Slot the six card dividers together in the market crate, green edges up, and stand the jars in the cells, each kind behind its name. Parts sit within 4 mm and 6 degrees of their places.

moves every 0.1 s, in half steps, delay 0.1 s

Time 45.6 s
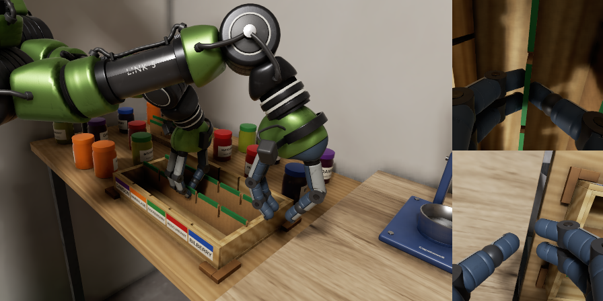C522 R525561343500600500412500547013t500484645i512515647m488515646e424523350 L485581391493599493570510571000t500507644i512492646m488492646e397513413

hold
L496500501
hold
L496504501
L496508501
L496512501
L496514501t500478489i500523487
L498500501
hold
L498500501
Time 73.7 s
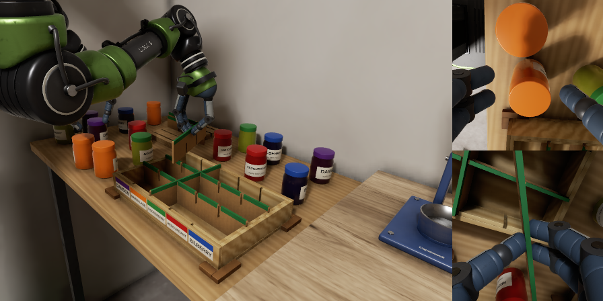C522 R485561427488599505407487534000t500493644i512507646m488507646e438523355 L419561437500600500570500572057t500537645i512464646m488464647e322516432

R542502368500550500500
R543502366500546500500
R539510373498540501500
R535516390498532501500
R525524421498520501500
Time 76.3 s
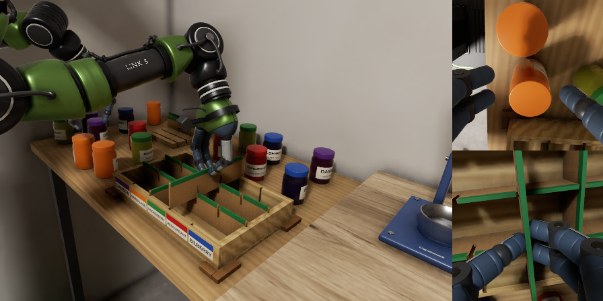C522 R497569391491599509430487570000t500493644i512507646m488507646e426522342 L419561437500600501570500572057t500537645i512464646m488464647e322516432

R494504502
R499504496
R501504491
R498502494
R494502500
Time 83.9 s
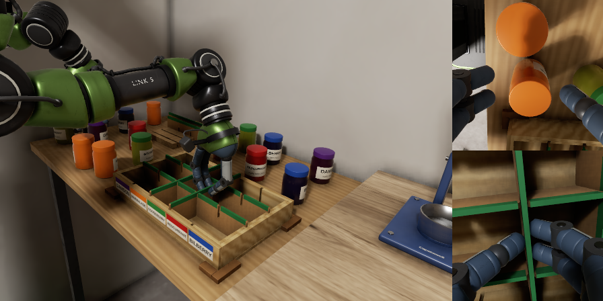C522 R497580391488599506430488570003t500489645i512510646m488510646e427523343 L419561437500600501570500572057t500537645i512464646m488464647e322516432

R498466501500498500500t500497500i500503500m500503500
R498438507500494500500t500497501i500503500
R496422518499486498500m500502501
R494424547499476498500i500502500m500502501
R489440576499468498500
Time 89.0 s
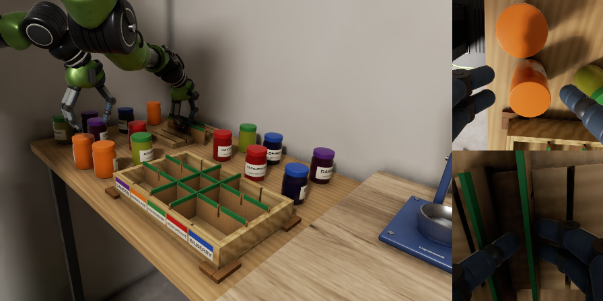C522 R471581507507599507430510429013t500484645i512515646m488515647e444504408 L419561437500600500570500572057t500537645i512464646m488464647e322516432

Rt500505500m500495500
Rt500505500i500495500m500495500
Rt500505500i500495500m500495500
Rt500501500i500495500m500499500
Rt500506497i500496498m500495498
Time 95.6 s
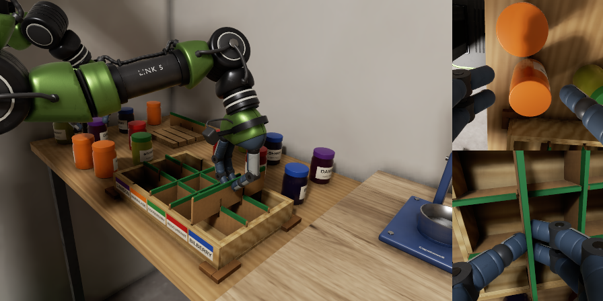C522 R509570379491599509430487570000t500493644i512508646m488508646e426523345 L419561437500600501570500572057t500537645i512464646m488464647e322516432

R495502504
R503502501
R508502499
R504502501t500521489
R498502505
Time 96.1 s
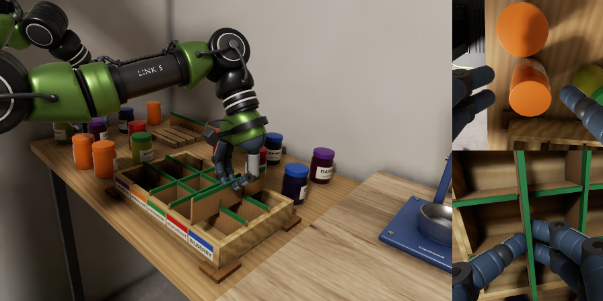C522 R509571379491599509430487570000t500493644i512508646m488508646e427523345 L419561437500600501570500572057t500537645i512464646m488464647e322516432

R495504504
R498508501
R501512496
R501514496
R501514496
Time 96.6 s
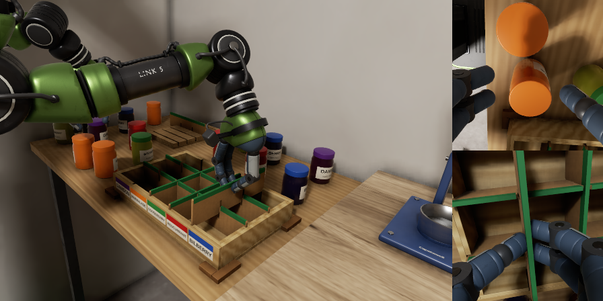C522 R509572379491599509430487570000t500493644i512508646m488508646e427523345 L419561437500600501570500572057t500537645i512464646m488464647e322516432

R499514496
R499514498
R497514499
R498514501
R497514499
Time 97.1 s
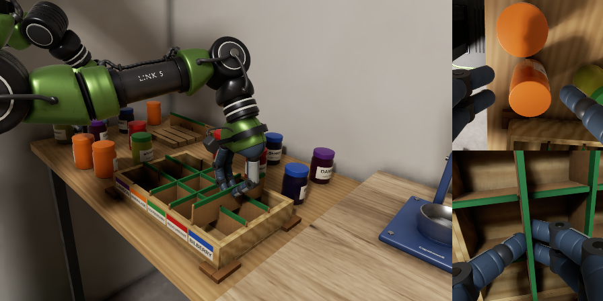C522 R509574379491599509430487570000t500493644i512508646m488508646e426523345 L419561437500600501570500572057t500537645i512464646m488464647e322516432

R499516498
R499514498
R499514498
R499516498
R497516499
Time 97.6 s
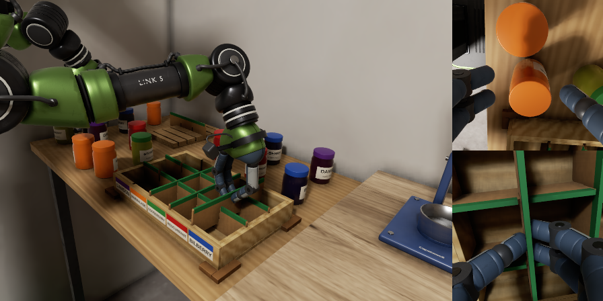C522 R509577379491599509430487570000t500493644i512508646m488508646e426523345 L419561437500600501570500572057t500537645i512464646m488464647e322516432

R497516499
R497514499
R500516500
R500516500t500520490i500477487m500476486
R500516500
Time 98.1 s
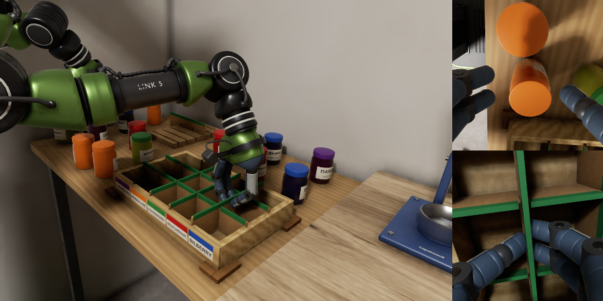C522 R509580379491599509430487570000t500493644i512508646m488508646e426523345 L419561437500600501570500572057t500537645i512464646m488464647e322516432

R499512498
R499500498
hold
hold
hold
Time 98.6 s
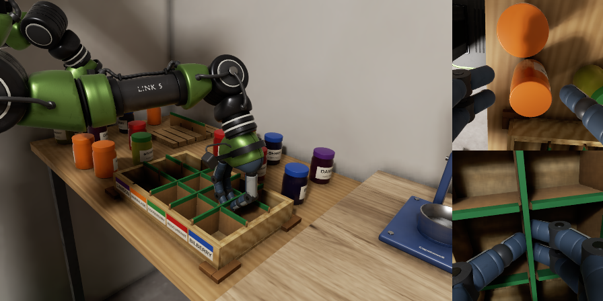C522 R509581379491599509430487570000t500493644i512508646m488507646e426523345 L419561437500600501570500572057t500537645i512464646m488464647e322516432

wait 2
R499498498t500518491i500480489m500479488
Rt500508497i500490496m500490496
R500496500t500499500i500501500m500501500
Rt500498500i500502500m500502500
Rt500497500i500502500m500502500
R499494498t500497499i500503499m500503499
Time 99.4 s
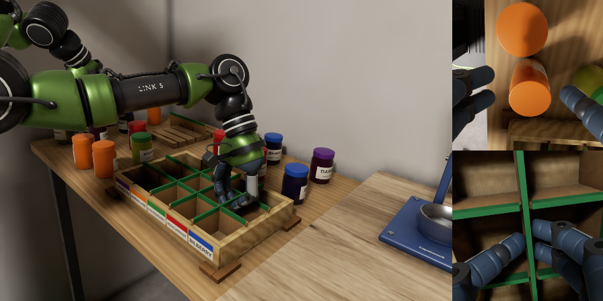C522 R509581379491599509430487570002t500491645i512510646m488510647e426523345 L419561437500600501570500572057t500537645i512464646m488464647e322516432

R497482499t500495500i500504500m500504500
R498466501m500504500
R496440506500494500500t500496501
R495422517502490499500t500498501
R490424544503482497500i500501500
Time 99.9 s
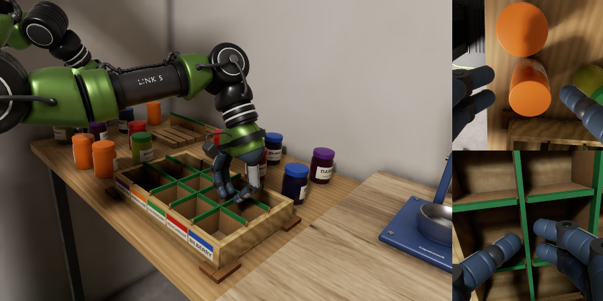C522 R509575380491599509429487569012t500485645i512514646m488514646e426523345 L419561437500600501570500572057t500537645i512464646m488464647e322516432

R484438574502476495500
R478460604504468494500
R473476625504462494500
R472486635506456494500
R471492638508454493500
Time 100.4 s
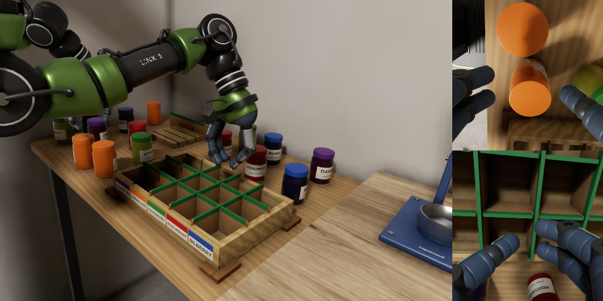C522 R505565397493599509416489554013t500484645i512514646m488515646e430523346 L419561437500600501570500572057t500537645i512464646m488464647e322516432

R471492634508452493500
R472494629510450492500
R472494623511450494500
R473492620511450494500
R474492618511450496500
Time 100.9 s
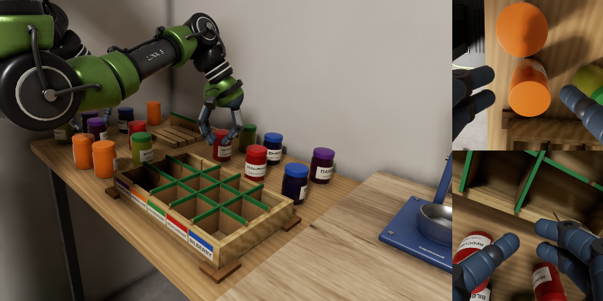C522 R500563424494599512403492522013t500484645i512514646m488515646e436523352 L419561437500600501570500572057t500537645i512464646m488464647e322516432

R475492615511450496500
R475494615511450496500
R475494613511450496500
R475492615514450497500
R476492617515450499500
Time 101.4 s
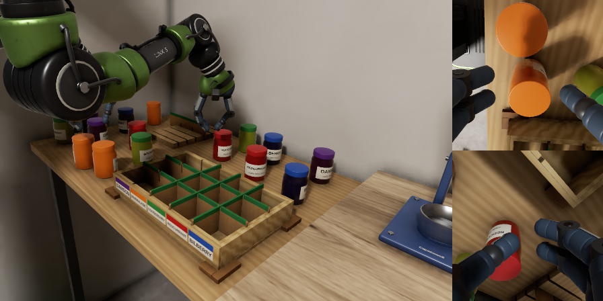C522 R496562448492598516401495487013t500484645i512514646m488515646e441522361 L419561437500600501570500572057t500537645i512464646m488464647e322516432

R476494621513452500500
R474496624513452500500
R472498629513452500500
R471500634513452502500
R471510638511454502500
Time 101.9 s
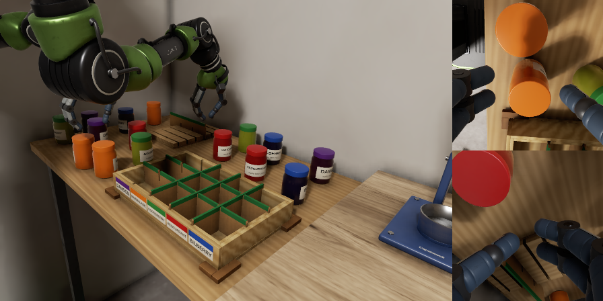C522 R491562473486597520411497454013t500484645i512514646m488515646e447520374 L419561437500600501570500572057t500537645i512464646m488464647e322516432

R473520637511456502500
R475530626510462503500
R478534610509470501500
R483530583507480502500
R487522558
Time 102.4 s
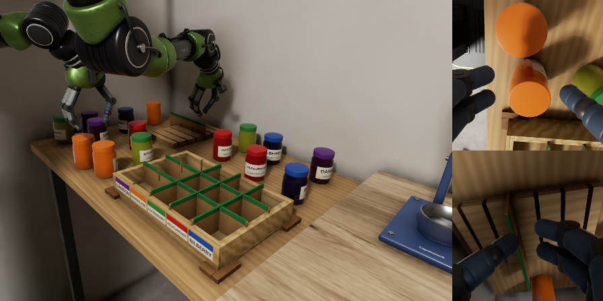C522 R486567499479595521427499431013t500484645i512515646m488515646e453511393 L419561437500600501570500572057t500537645i512464646m488464647e322516432

R494512530
hold
hold
hold
hold
R490502508
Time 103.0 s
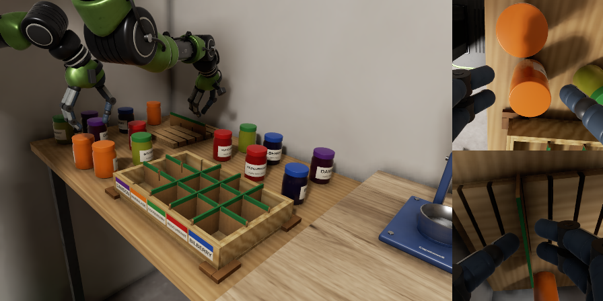C522 R484569505478595522430500429013t500484645i512515646m488515646e454507400 L419561437500600501570500572057t500537645i512464646m488464647e322516432

R480506520
R464510541500498500500
R453516553
R446522562
R447530559
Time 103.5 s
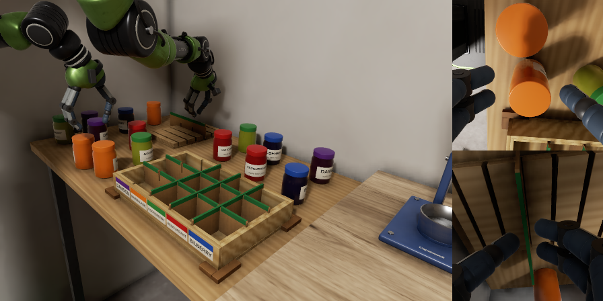C522 R479571512478595522430500429013t500484645i512515646m488515646e453504405 L419561437500600501570500572057t500537645i512464646m488464647e322516432

R459538545
R473544527
R488542509
R494534500
R499520496
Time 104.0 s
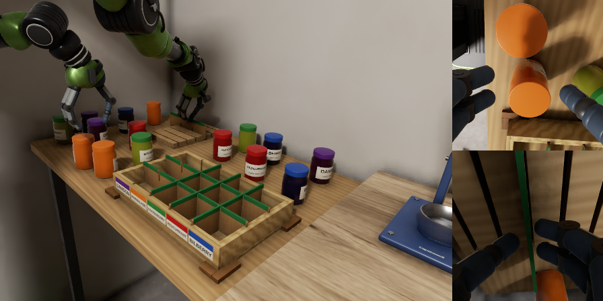C522 R472580520478595521430500428013t500484645i512515646m488515646e453494417 L419561437500600500570500572057t500537645i512464646m488464647e322516432

hold
hold
hold
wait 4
R501496496
hold
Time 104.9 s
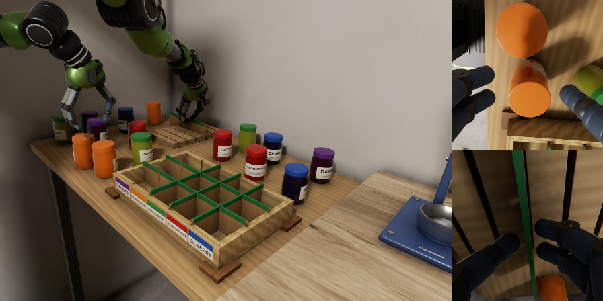C522 R472582520478595522430500428013t500484645i512515646m488515646e453491419 L419561437500600500570500572057t500537645i512464646m488464647e322516432

hold
hold
Rt500504500i500497500m500496500
Ri500496500m500495500
Rt500505500i500496500
R499498496t500505500i500496500m500495500
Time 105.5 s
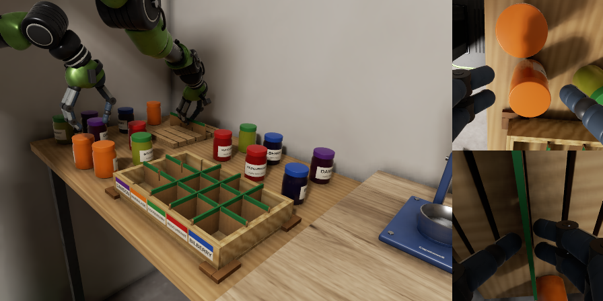C522 R472581519478595522430500428008t500487645i512513646m488512647e453492418 L419561437500600500570500572057t500537645i512464646m488464647e322516432

Rt500505500i500496500m500495500
Rt500505500i500496500m500495500
Rt500501500i500499500m500499500
Rt500511495i500493497m500491496
Rt500520488i500485492m500484491
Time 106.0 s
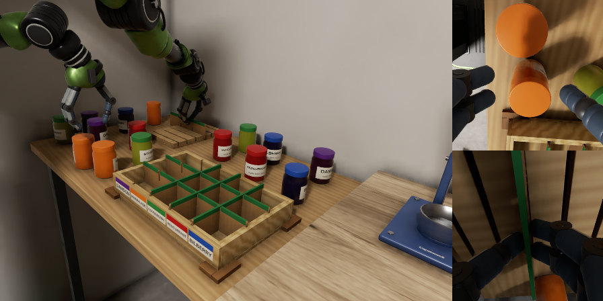C522 R472581519478595522430500428001t500491646i512509647m488509647e453492418 L419561437500600500570500572057t500537645i512464646m488464647e322516432

Rt500527483i500479489m500478488
R501496497t500525484
R501486497
R501474497m500478488
R501460491500502500500
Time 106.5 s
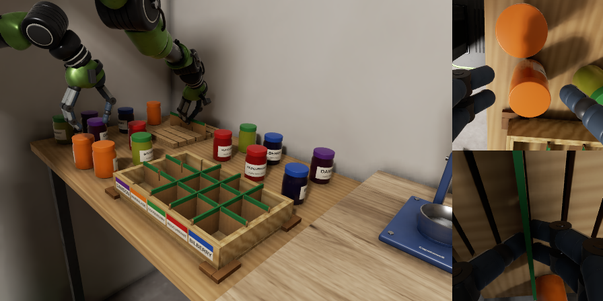C522 R472581519478595522430500428000t500493644i512508646m488508646e453492418 L419561437500600500570500572057t500537645i512464646m488464647e322516432

R500450481500504500500
R499444451500514500500
R498446418500524500500
R498456388498534501500
R497464374499542503500
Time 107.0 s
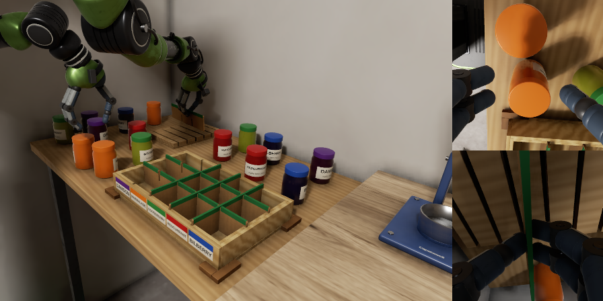C522 R473571512480595523425500434000t500493644i512508646m488508646e450503407 L419561437500600500570500572057t500537645i512464646m488464647e322516432

R498474371499546503500
R498480375499548503500
R499484384499550503500
R501484389497550503500
R501486396499550503500
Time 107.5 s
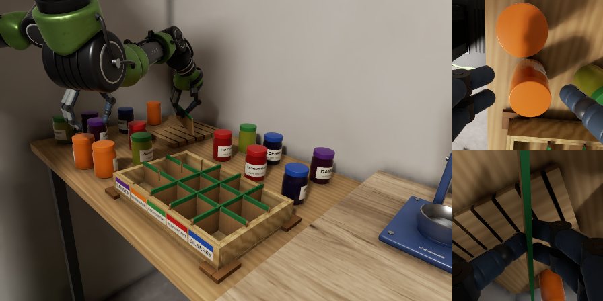C522 R472566488486595529408498461000t500493644i512508646m488508646e444517383 L419561437500600500570500572057t500537645i512464646m488464647e322516432

R500486398499548503500
R498486401499548503500
R498486401499548503500
R499486403499550503500
R499488403499550503500
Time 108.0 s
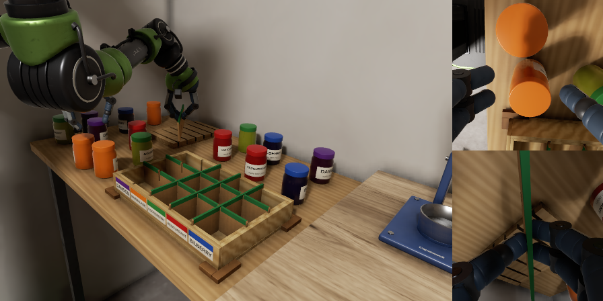C522 R472563468495595531400496494000t500493644i512508646m488508646e439522367 L419561437500600500570500572057t500537645i512464646m488464647e322516432

R499488403499550503500
R498490401499548503500
R500490398499548503500
R498492394499548503500t500523486i500479489m500477488
R497494391501548504500
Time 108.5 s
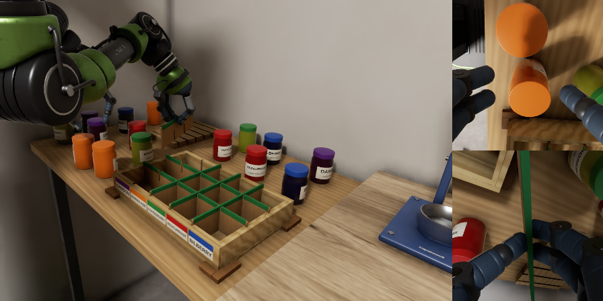C522 R472561448504595532404494528000t500493644i512508646m488508646e436523354 L419561437500600500570500572057t500537645i512464646m488464647e322516432

R497496386501548502500
R499500379501548502500
R499504373501546502500
R499512379501542502500
R500522394501534502500
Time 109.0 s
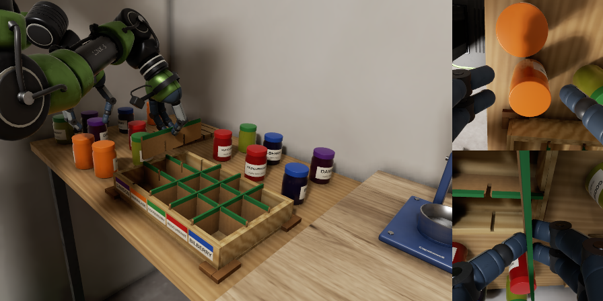C522 R472561425512595530419492558000t500493644i512508646m488508646e433522337 L419561437500600500570500572057t500537645i512464646m488464647e322516432

R499528426501522502500
R499532456498512501500
R499522479
R500514494
hold
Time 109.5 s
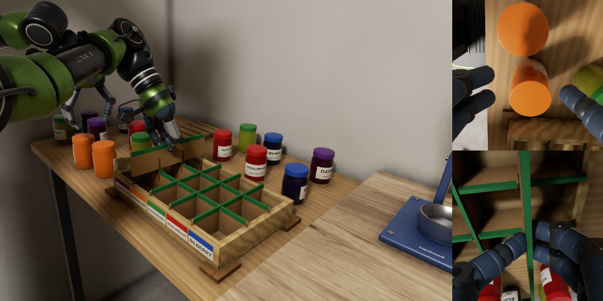C522 R472566412516595528427492568000t500493644i512508646m488508646e429520326 L419561437500600501570500572057t500537645i512464646m488464647e322516432

hold
hold
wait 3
R499500503
hold
hold
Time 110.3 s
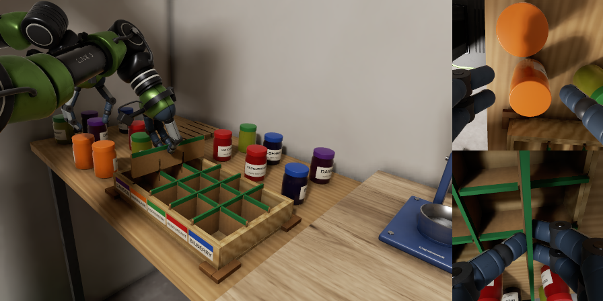C522 R472567412516595528427492568000t500493644i512508646m488508646e429520326 L419561437500600501570500572057t500537645i512464646m488464647e322516432

hold
hold
R500500500503500501500
R499502498503500503500
R499506498505500502500
R499508498
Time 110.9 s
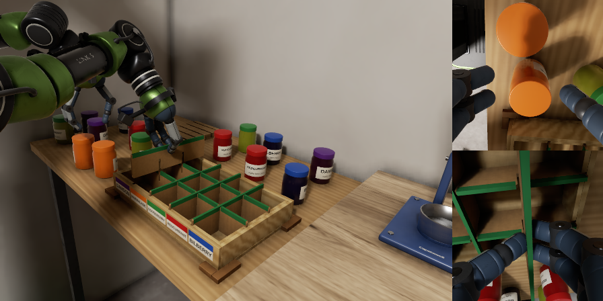C522 R472567413515595529427491568000t500493644i512508646m488508646e429520326 L419561437500600501570500572057t500537645i512464646m488464647e322516432

R499512498
R500512500
R499512498
R501510496
R499508496t500522487m500477487
